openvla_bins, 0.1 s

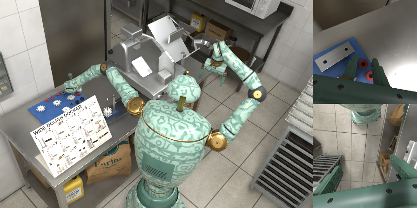R 304 -133 1650, -11 70 71, -91 -36 21, 110. L -570 -102 2084, -13 5 99, 99 3 13, 31. Base. Camera 1498, 11 -70 -71

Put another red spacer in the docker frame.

128 128 128 128 128 128 255 128 130 130 128 128 128 72 128 128 128
